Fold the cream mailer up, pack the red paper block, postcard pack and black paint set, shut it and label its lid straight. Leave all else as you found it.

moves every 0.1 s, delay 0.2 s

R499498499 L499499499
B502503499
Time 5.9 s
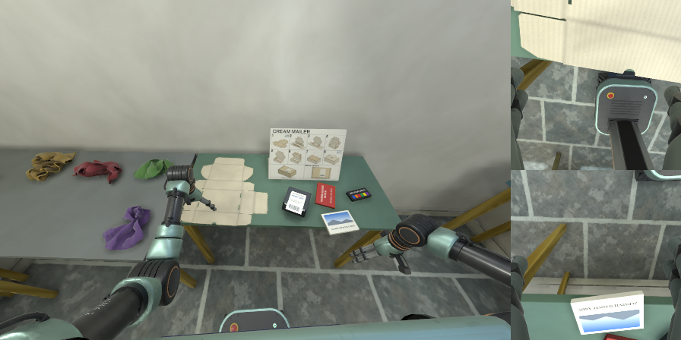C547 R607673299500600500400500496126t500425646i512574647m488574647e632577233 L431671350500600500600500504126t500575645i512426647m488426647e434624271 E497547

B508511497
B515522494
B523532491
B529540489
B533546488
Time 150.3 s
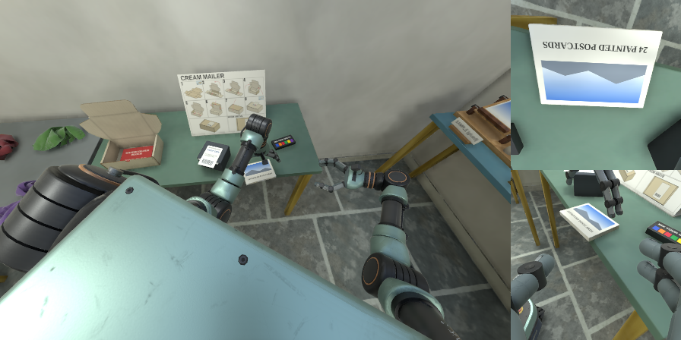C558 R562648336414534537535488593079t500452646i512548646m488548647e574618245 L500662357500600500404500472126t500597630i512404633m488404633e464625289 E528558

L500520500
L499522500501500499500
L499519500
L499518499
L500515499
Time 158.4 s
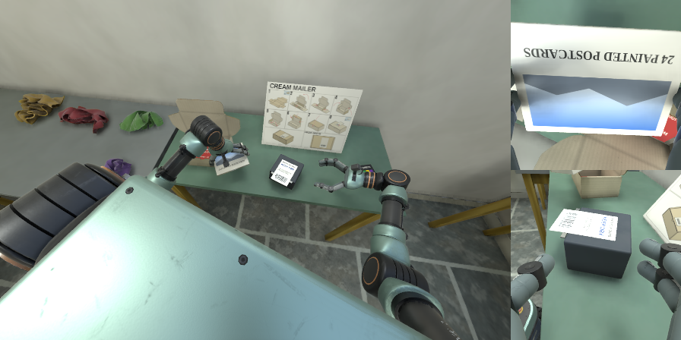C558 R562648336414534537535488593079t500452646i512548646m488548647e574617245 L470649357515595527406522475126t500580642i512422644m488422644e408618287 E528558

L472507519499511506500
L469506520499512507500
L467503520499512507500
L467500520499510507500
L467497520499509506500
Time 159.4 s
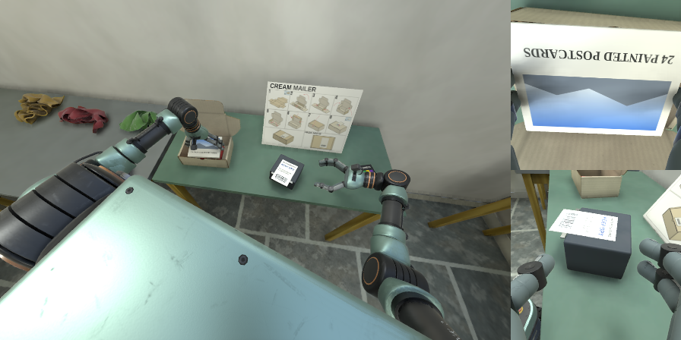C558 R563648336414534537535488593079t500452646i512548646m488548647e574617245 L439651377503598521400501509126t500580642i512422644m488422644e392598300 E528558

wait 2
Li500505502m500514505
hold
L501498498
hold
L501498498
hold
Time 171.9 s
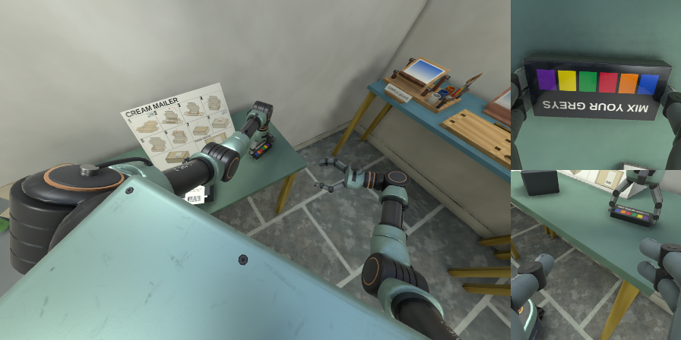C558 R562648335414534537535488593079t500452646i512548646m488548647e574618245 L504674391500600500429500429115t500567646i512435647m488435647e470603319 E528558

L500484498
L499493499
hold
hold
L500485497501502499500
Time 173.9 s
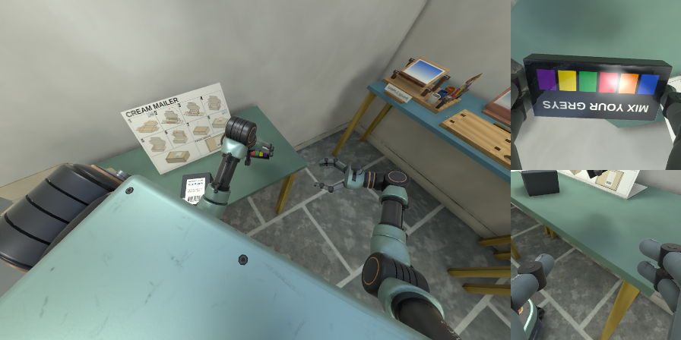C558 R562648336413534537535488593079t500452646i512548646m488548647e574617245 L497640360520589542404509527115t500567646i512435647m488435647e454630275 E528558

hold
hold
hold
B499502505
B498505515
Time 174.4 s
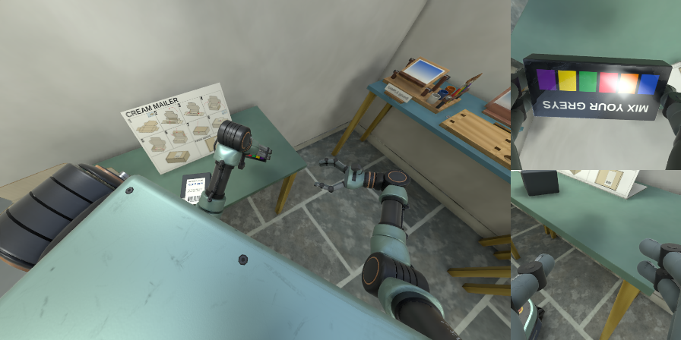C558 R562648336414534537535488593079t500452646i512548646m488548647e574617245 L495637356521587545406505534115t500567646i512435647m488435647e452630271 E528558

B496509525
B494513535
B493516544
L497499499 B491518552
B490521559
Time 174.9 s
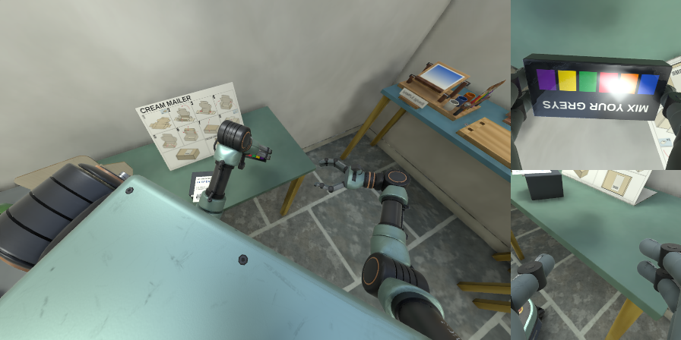C558 R562648336413534537535488593079t500452646i512548646m488548647e573617245 L495637356521587545406505534115t500567646i512435647m488435647e451630271 E528558

B488524567
B488524570
B487526574
B487527577
B486527578
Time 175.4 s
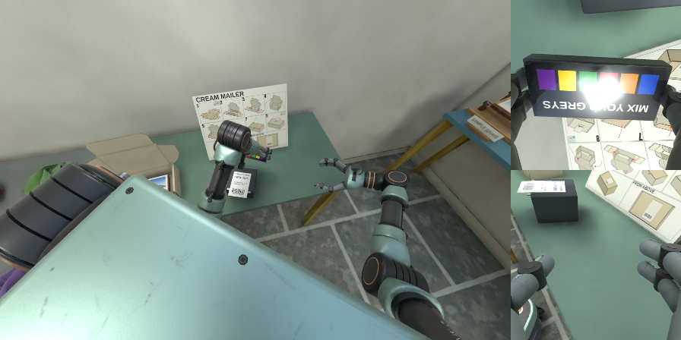C558 R562648335413534537535488593079t500452646i512548646m488548647e574617245 L495637356521587545406506534115t500567646i512435647m488435647e452630270 E528558

B486526577
B487526576
B488525572
B488524568
B489521561
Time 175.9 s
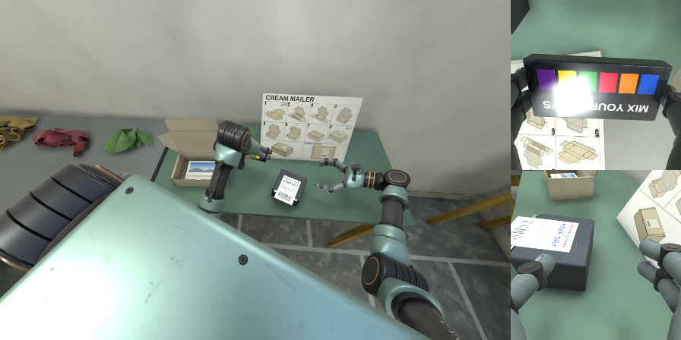C558 R562648335414534537535488593079t500452646i512548646m488548647e574617245 L495637356521587545406506534115t500567646i512435647m488435647e453630270 E528558

L500498498501500501500 B491519555
B493516547
B494514539
B495510529
B497506518
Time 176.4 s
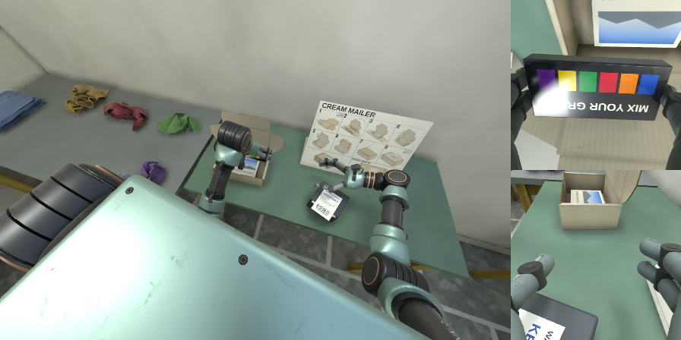C558 R563648336414534537535488593079t500452646i512548646m488548647e574617245 L495637356521587545406505534115t500567646i512435647m488435647e453630270 E528558

B499503509
hold
L502499499500500500500
hold
hold
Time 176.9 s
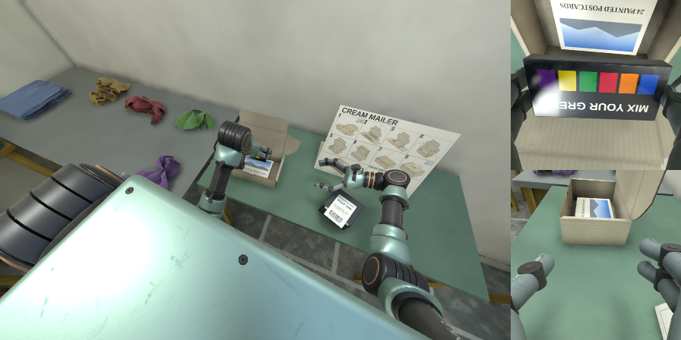C558 R563648336414534537535488593079t500452646i512548646m488548647e574617245 L495637356521587545406505534115t500567646i512435647m488435647e453630270 E528558

hold
L500511500493500504500
L501522500486500507500
L501526500482500509500
L499524500482500510500
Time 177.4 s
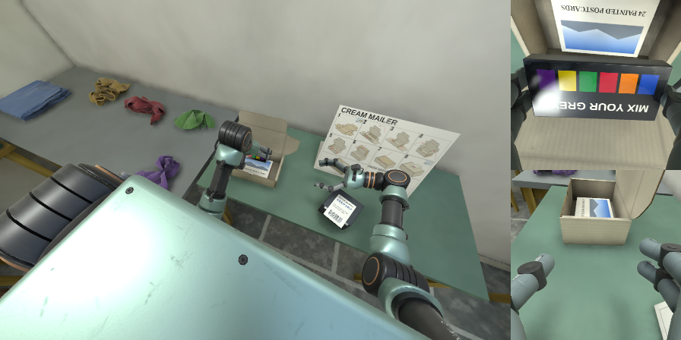C558 R562648336414534537535488593079t500452646i512548646m488548647e574617246 L495639356519589542406504534115t500567646i512435647m488435647e454630272 E528558

L499514499489500506500
hold
L499498497500500500500
hold
L501500500499500500500
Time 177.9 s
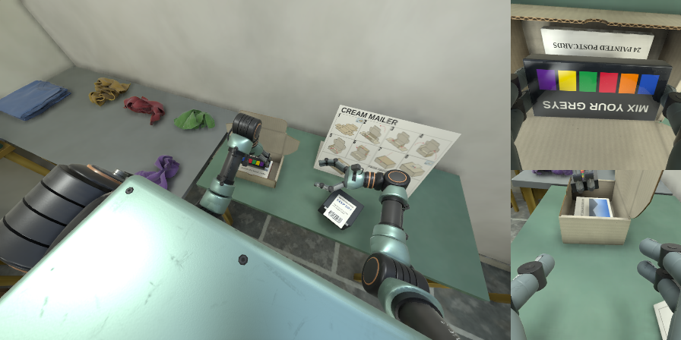C558 R562648335414534537535488593079t500452646i512548646m488548647e574617245 L495650356507598520406500533115t500567646i512435647m488435647e457628281 E528558

L503508509493500502500
L505515517487500505500
L505520518487500505500
L504523513490500503500t500485502i500514502m500515502
L501523505495500501500
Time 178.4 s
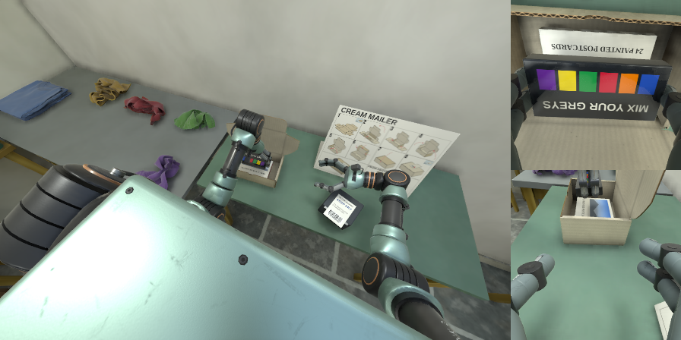C558 R562648336414534537535488593079t500452646i512548646m488548647e574617246 L496653359503599510406500533115t500567646i512435647m488435647e459626289 E528558

L500521500499500500500
L499517498
L499510499
L500505500
hold
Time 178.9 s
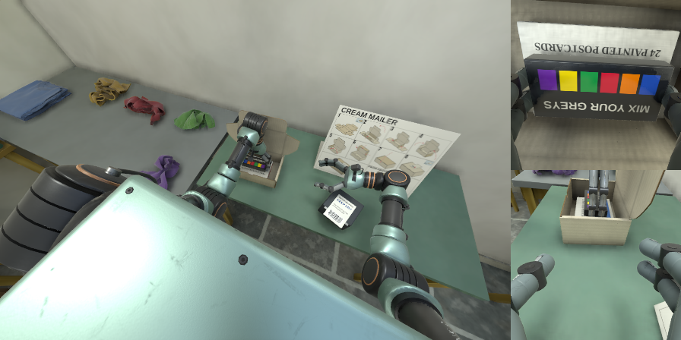C558 R562648336414534537535488593079t500452646i512548646m488548647e574618245 L497666363500600500406500533115t500568645i512436647m488436647e460624294 E528558

hold
hold
hold
hold
R512489500500505503500t500508500i500491500m500492500 Lt500492502i500506501m500507501
R524478500501510506500t500512500i500488500m500488500 L499498499t500500501i500500501m500500501
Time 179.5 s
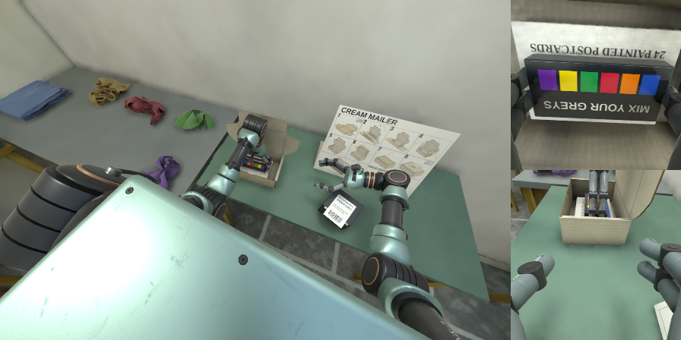C558 R562648336414534537535488593079t500452646i512548646m488548647e574618245 L497667363500600500406500533115t500568645i512436647m488436647e460624294 E528558

R533469498501513508500i500488500m500488500 Lt500501500i500498500m500499500
R537462497501514510500t500511500i500488500m500488500 Lt500502500i500498500m500497500
R537457495502514511500t500511500i500488500m500488500 L500497499t500503500i500497500m500497500
R534456492502512512500t500512500i500488500m500488500 L500496499t500507500i500493500m500492500
R527461491502509512500t500502500i500499500m500499500 L499489499t500505500
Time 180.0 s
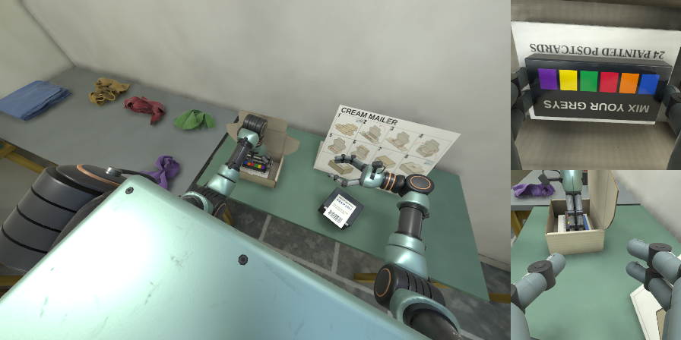C558 R576636336418524552552492585054t500464646i512535647m488535647e580618238 L497667363500600500406500533119t500570645i512434647m488434647e460624294 E528558

R519467492501507510500t500511497i500492498m500492498 L499480498t500502500
R509482495501504505500t500505500i500497500m500496500 L498472495504500499500t500499500i500499500
R502494498i500496500m500495500 L496468490509500497500
Rt500502500m500498500 L494471484513500496500
Rt500516494i500488497m500488496 L494477483513500495500
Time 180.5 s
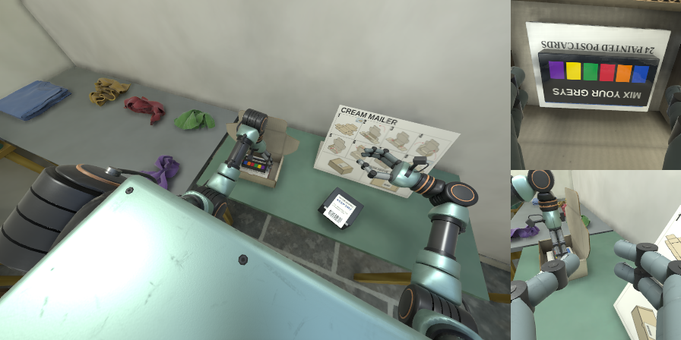C558 R589617333425509565565500576029t500478645i512523646m488524646e588618228 L497659362501600503406500533126t500576645i512427647m488426647e460624293 E528558

Rt500499500i500498500m500499500 L496487489508500497500
Rt500496501m500501501 L498495497i500499499
hold
L500500500500500500500
hold
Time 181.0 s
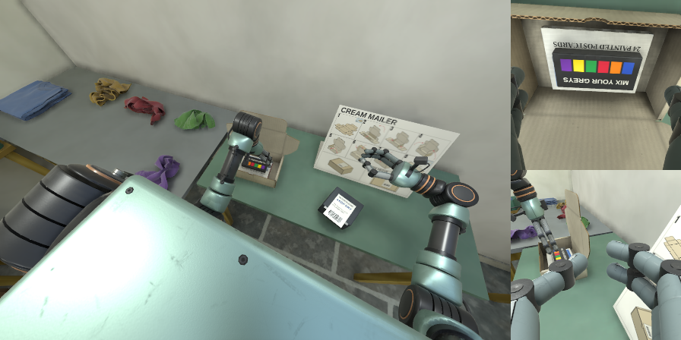C558 R589617333425509565566500576020t500481644i512519646m488519646e589618229 L495649357507598520406500533126t500575645i512427647m488426647e458628283 E528558

hold
hold
L499499499
hold
hold
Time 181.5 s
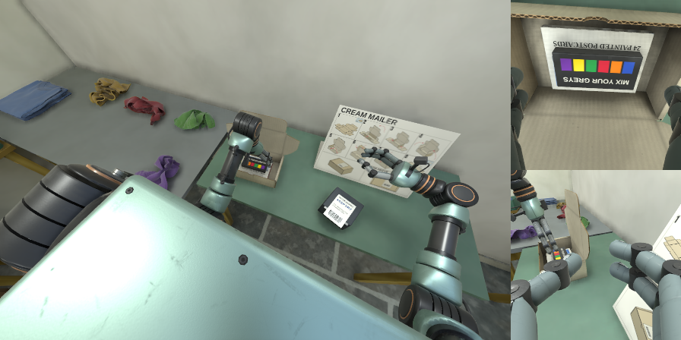C558 R589617333425509565566500576025t500478645i512520646m488521647e588618229 L495649357507598520406500533126t500575645i512426646m488426647e458628283 E528558

hold
B500501501
B501508505
B503522513
B504537521
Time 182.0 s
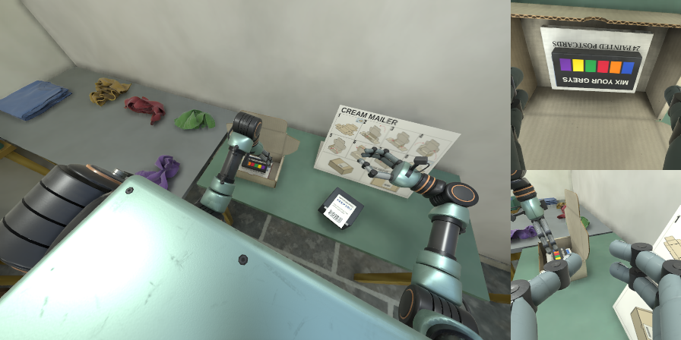C558 R589617333425509565566500576025t500478645i512520646m488521647e588618229 L495649357507598520406500533126t500575645i512426646m488426647e457628283 E528558

B505549529
B506555533
B506557533
B505550529
B504541525
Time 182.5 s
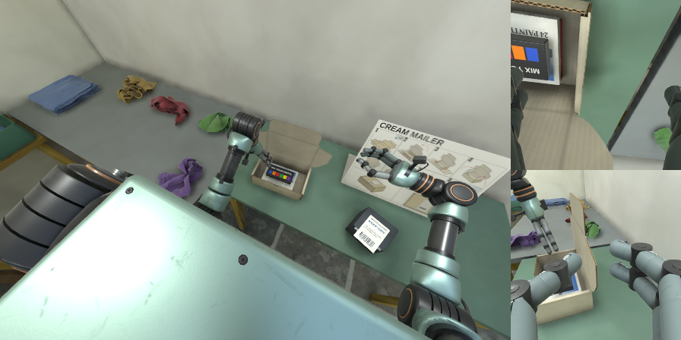C558 R589617333425509565565500576025t500478645i512520646m488521647e591618225 L495650357507598519406500533126t500575645i512426646m488426647e460628281 E528558

B503527517
B502512508
hold
hold
hold
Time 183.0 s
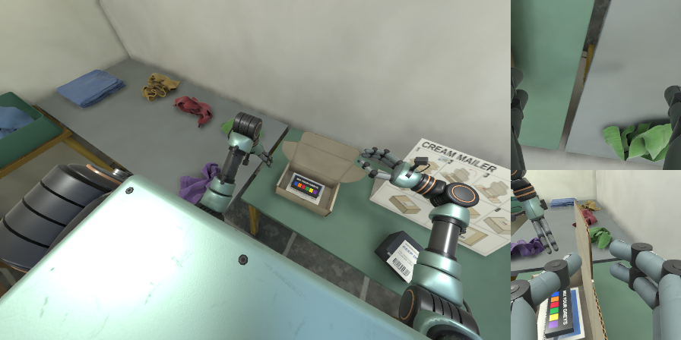C559 R590617332425509565566500576025t500478645i512520646m488521647e590618227 L496650356507598519406501533126t500575645i512426646m488426647e460628281 E528558

hold
hold
hold
hold
hold
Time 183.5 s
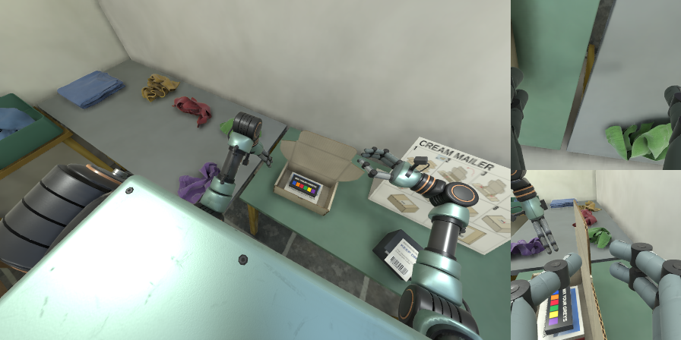C558 R589617333425509565566500576025t500478645i512520646m488521647e589618228 L495650357507598519406500533126t500575645i512426646m488426647e458628282 E528558

hold
hold
E486500
E459500
E428500
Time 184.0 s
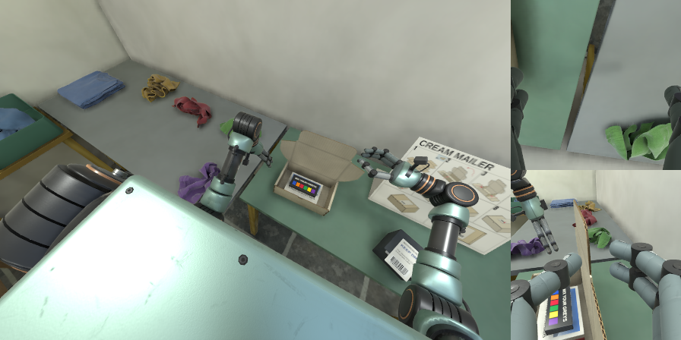C558 R589617333425509565565500576025t500478645i512520646m488521647e588618229 L495649357507598520406500533126t500575645i512426646m488426647e457628282 E528558

E409500
E410500
E431500
hold
hold
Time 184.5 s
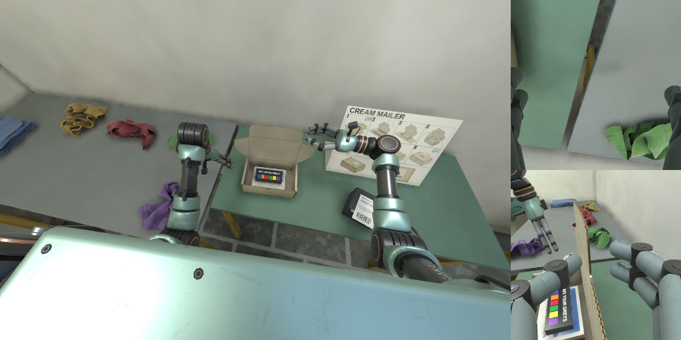C558 R543617361405509531531500595025t500478645i512520646m488521647e583618265 L447649347499598521400500494126t500575645i512426646m488426647e441628264 E505558

hold
hold
hold
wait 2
L498492508500493492500t500491500i500509500m500508499
L496486518499485485500t500487500i500513500m500512499
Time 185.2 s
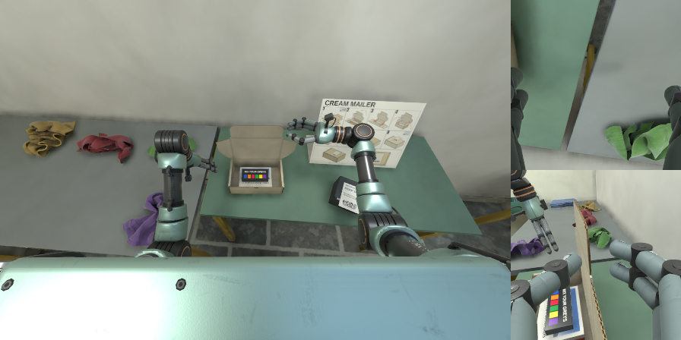C558 R531617365403509522522500597025t500478645i512520646m488521647e579618273 L437649342497598520401500485126t500575645i512426646m488426647e439628258 E500558

L495484521497482482500t500488500i500512500m500511499
R499499500 L496484518496481481500t500491500i500512500m500511500
L499484515494481481500t500494500i500512500m500513500
L502486512492481482500t500494500i500512500m500513500
L505488510491481483500t500494500i500512500m500512500
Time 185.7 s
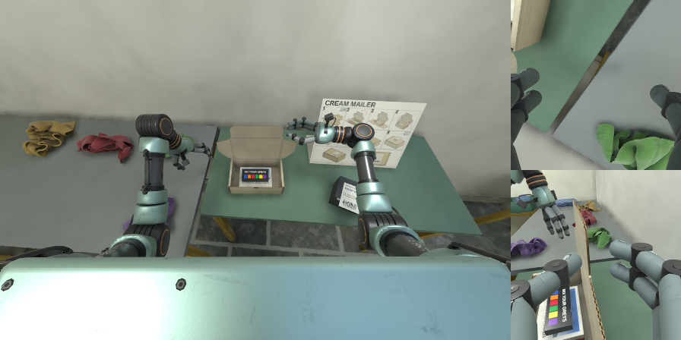C558 R531617365403509522522500597025t500478645i512520646m488521647e580618272 L436642351519597517414525456101t500560646i512442647m488442646e424623268 E500558

R501499499 L506488510490481483500t500493500i500512500m500512500
L507487510488481482500t500493500i500512500m500512500
L508488510488481483500t500492500i500512500m500512500
R500500499 L509488511487481483500t500491500i500512500m500512500
L511488510486482484500t500490500i500512500m500512500
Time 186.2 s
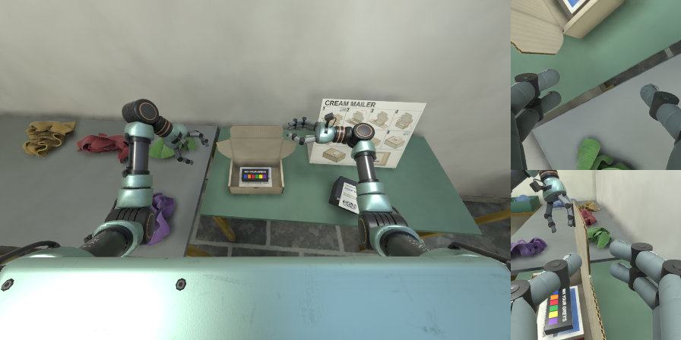C558 R531617365403509522522500597025t500478645i512520646m488521647e580618273 L440636357545589510446536424073t500550646i512460647m488460646e414616277 E500558

R501499499 L512488509486482484500t500491500i500512500m500512500
L514489509485483484500t500489500i500506500m500510500
L514490509485484484500t500488500i500505500m500505500
L514491508486485485500t500488500i500504500m500503500
L508494505491490491500t500491500i500501500m500501500
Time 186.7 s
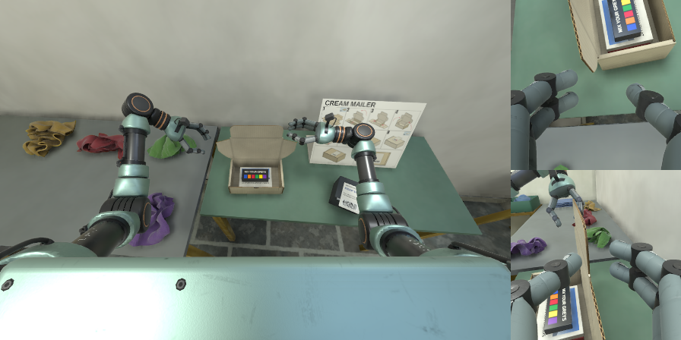C558 R532617365403509522522500597025t500478645i512520646m488521647e580618273 L447630363567574506485522404043t500536646i512475647m488477647e413612283 E500558

R500499499 Lt500496498i500505499m500505499
Lt500496499i500501500m500501500
L500499498500500500500t500495499i500503500m500502500
Lt500490498i500506499m500505499
R498499499 Lt500501500i500501500m500499500
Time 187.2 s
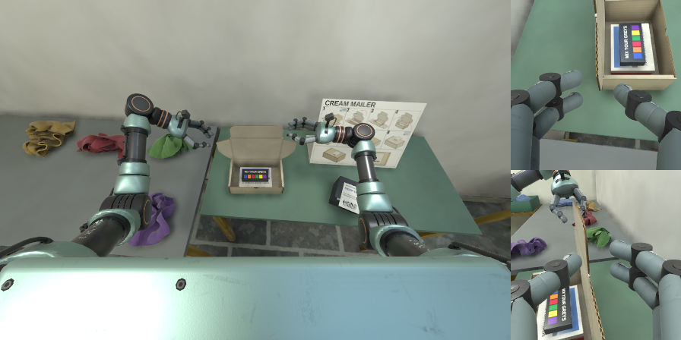C558 R532617365403509522522500597025t500478645i512520646m488521647e580618273 L450628365574567507498512401028t500525645i512479646m488480646e413611284 E500558

R488499500 Lt500501501i500498500
R477499501
R472498500499500501500
R475498499
R486499499500500500500
